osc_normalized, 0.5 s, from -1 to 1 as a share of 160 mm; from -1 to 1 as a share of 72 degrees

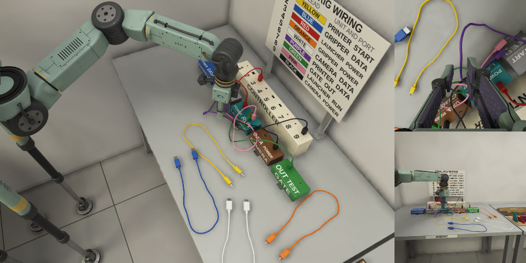R 810 -83 109, 0 1 -100, 63 78 1, 22. Base. Camera 523 -655 896, 19 54 -82, 94 -33 0

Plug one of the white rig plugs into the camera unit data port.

[0.000, 0.002, -0.083, -0.001, -0.001, 0.003, 1.00, 0.000, 0.000, 0.000]
